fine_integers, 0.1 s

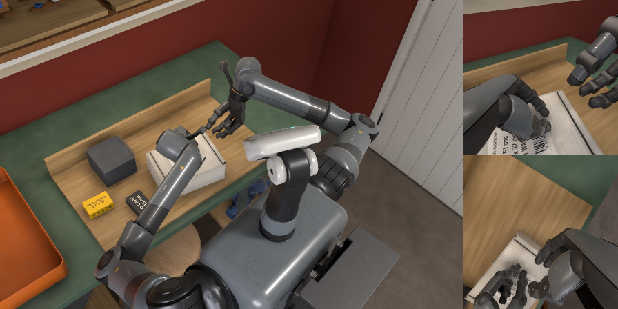R 489 -290 173, 24 78 -58, -18 -55 -82, 33, tips 17 23 124, 26 70 125, 6 76 124, -13 40 66. L 520 -235 104, -21 -48 -85, -95 30 6, 0, tips 17 -34 124, 24 -56 124, 6 -44 75, -13 -40 67. Base. Camera -158 414 1167, 41 -51 -76, -73 -68 6
48936,-28960,17329,-21672,3327,-1615,3317,1688,2333,12350,2562,7011,12484,560,7588,12446,-1313,4048,6640,51995,-23513,10410,15764,-21218,3700,0,1710,-3448,12436,2429,-5590,12447,560,-4378,7480,-1309,-4009,6681,0,0,0

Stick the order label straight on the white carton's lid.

49002,-29122,17333,-21665,3333,-1603,4014,1688,1633,12350,2612,7711,12484,560,7738,12446,-1319,4047,6651,52182,-23480,10839,15783,-21225,3706,175,1610,-3100,12332,2479,-6190,12447,560,-4379,7491,-1329,-4011,6664,-1,0,0
